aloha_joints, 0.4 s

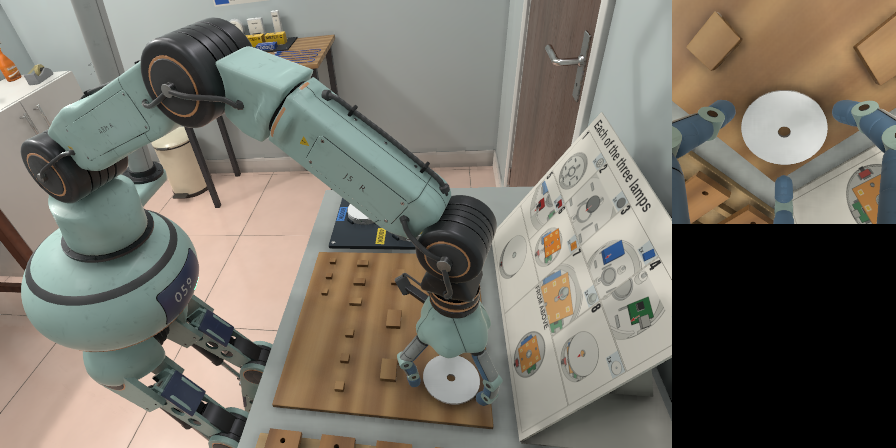R joints 15 52 66 2 54 -36, 593 -165 38, -1 0 -100, 94 35 -1, 92, tips 0 -54 147, 46 27 147, -47 27 147. Torso joints 264. Base. Camera 584 -547 617, -25 75 -61, 97 20 -14
[0.259, 0.903, 1.159, 0.039, 0.942, -0.634, 0.64, 0.000, -0.054, 0.147, 0.046, 0.027, 0.147, -0.047, 0.027, 0.147, 0.264, 0.000, 0.000, 0.000]

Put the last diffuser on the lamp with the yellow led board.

[0.258, 0.918, 1.157, 0.039, 0.928, -0.634, 0.65, 0.000, -0.054, 0.147, 0.047, 0.027, 0.147, -0.047, 0.027, 0.147, 0.264, 0.000, 0.000, 0.000]
